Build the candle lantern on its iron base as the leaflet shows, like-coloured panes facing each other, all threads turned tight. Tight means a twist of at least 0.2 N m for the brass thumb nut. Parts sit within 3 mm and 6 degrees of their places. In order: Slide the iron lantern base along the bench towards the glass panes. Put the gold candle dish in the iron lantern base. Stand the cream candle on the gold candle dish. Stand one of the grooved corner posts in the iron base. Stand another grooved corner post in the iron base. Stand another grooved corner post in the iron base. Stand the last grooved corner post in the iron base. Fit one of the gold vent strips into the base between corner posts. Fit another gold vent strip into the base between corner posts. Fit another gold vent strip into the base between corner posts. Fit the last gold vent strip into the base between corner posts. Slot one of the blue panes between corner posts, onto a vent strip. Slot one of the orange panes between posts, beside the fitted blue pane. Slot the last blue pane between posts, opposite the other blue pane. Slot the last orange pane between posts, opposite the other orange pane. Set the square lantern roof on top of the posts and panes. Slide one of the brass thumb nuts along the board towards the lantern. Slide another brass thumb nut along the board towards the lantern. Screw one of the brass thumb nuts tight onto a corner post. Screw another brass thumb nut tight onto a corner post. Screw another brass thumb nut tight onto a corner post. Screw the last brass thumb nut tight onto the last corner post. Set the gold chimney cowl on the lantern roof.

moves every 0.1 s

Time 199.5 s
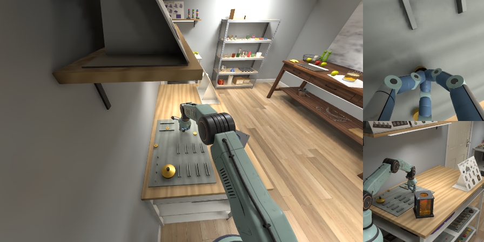C541 R509669419494596526570486570000t500497645i506504646m496506646e534574327 E495541

R505501482t500515491i479488485m518486486
R505501483t500517490i477486483m521484484
R504501483t500520488i473484479m524482480
R504501484t500523485i470482475m527481476
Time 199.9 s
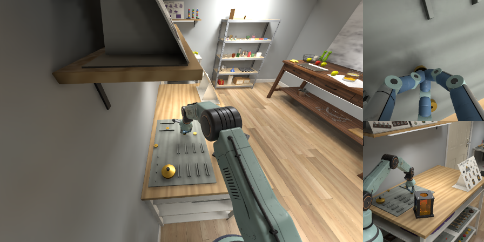C541 R511669411494596525570486570000t500496646i507504647m496506646e535565324 E495541

R503502489t500526482i467480470m530479471
R502502495t500528479i465479466m533478467
Rt500529478i464478464m534477465
hold
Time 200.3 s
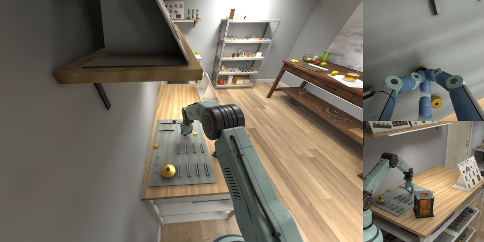C541 R512669409494597525570486570000t500497646i506504647m497506646e536562322 E495541

hold
R500495501
R500485501
R495474504500499501500t500525481i467481469m530479470
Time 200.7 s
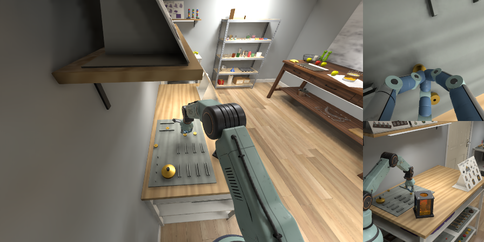C541 R512664409494597525570487570000t500497646i506504647m497506646e536560322 E495541

R487467506501498501500t500510492i482489486m515488487
R474470512503497501500t500494499i500500497m497498498
R461480519505496502500t500489501i506503500m491502501
R453491523505495502500
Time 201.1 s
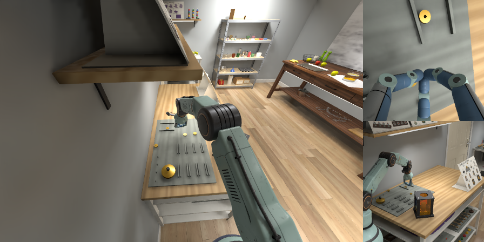C541 R498654416490595529567485573005t500489646i509505646m491505646e532560321 E495541

R450496524506494502500t500497501i502502501m497501501
R453501522506494502500t500504500i497498500m503498500
R458506520506495503500t500505500i496498500
R470511515505497502500t500504500i496498500m504497500
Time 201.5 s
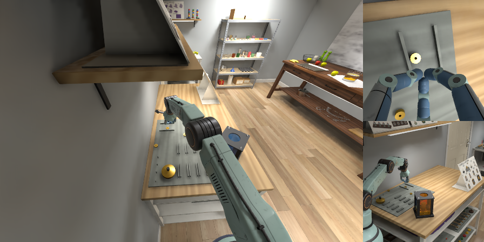C541 R479655425485592535562481576003t500490646i508505646m492505646e523577324 E495541

R483515508503498501500t500504500i496498500m504497500
R493512504t500504500i496498500m504498500
R498506502t500502499i499499499m501499499
Rt500504498i494497497m506497497
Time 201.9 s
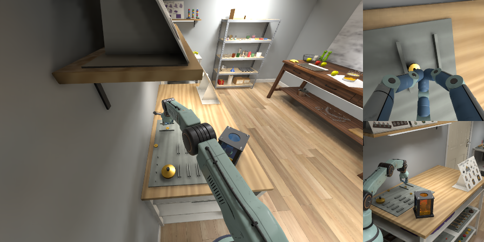C541 R476659427484592537561480577000t500492647i507504647m493504647e521585325 E495541

Rt500505498m506496497
Rm506496497
R500505500
R500513500t500504498i494497497
R499518500501500501500
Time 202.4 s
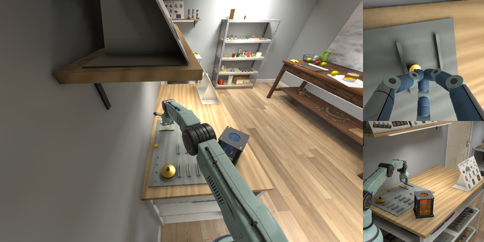C541 R476661426484592537561480577000t500493647i507504647m494504647e521586326 E495541

R499518500
R499515500
R500513500
R500509500
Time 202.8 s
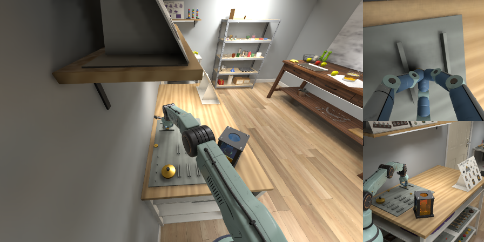C541 R476668426483591538561480577000t500493647i507504647m494504647e520589326 E495541

hold
R505503501t500510495i487492492m513492492
R513503502t500512493i484490489m517490489
R519503502t500522485i472484476m529484475
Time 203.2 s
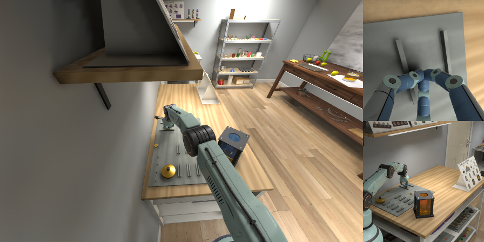C541 R478668427483591538561480576000t500494646i506504647m494504647e522588326 E495541

R521503502t500516490i479488484m521488484
R520502502t500508495i487493492m513493491
R520502502t500501499i496497498m504498498
R520502501t500501499i497498498m504498498
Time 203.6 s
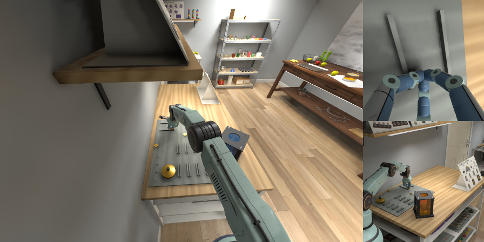C541 R486668428483591538561480576000t500493646i506504647m494504647e526583327 E495541

R521502501t500501499
R520503500t500514492i481489486m519489486
R517503496t500524483i469482472m531482471
R512502491t500529478i465480464m535480463
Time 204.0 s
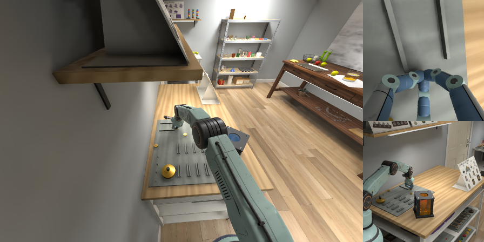C541 R493669428483591538561480576000t500494645i506503646m495504647e530579327 E495541

R506502485t500527479i466480465m534480464
R501501481t500527480m534480465
R499501480
R499500481t500527480i465480465m534479465
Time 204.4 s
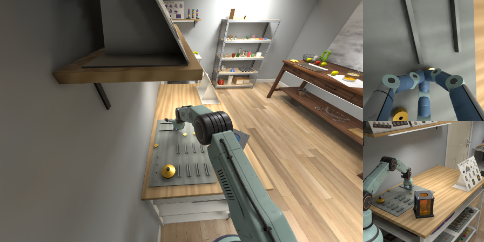C541 R495669420483591538561480576000t500495644i505503646m496504646e530570324 E495541

R499499481
R499500480
R499500480
R499500481
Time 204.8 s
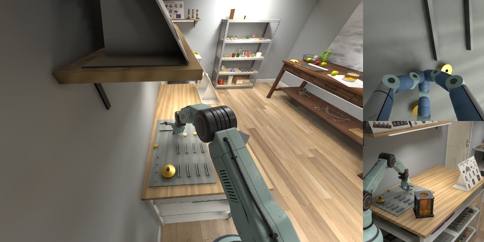C541 R495669411483591538561479576000t500495644i505503646m495504646e530562321 E495541

R499500481t500524483i468482470m532481470
R499500481t500519488i474486479m526485479
R499500482t500512492i481490486m519489486
R499501488t500506497i489494493m511493493
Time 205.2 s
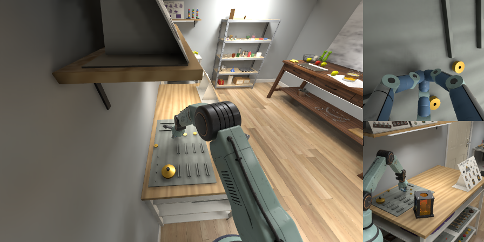C541 R494669403483591538561480576000t500495645i505503646m495504646e530556317 E495541

R499500495t500499500i498499499m502498499
Rm502498498
hold
hold
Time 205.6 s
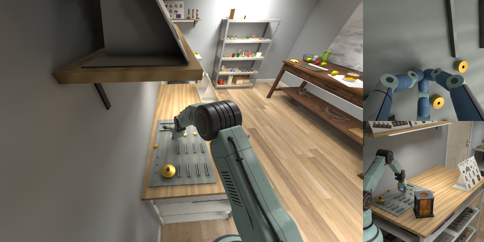C541 R494669402483591538561480576000t500492646i507504646m493504646e529555317 E495541

R500495502500497498500
R501488504501492496500t500502499
R501487508502484493500
R501493512503476489500t500500501i499500500m501500500
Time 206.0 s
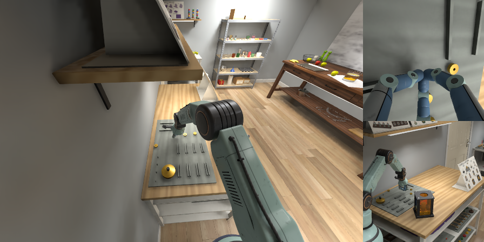C541 R494665405484592537545473586000t500492646i507504646m493504646e530555317 E495541

R500498514503471487500
R501500515503470487500t500501500
R501499515503469487500t500499499i500501499m499501499
R501499515503469487500t500510493i485492489m515492489
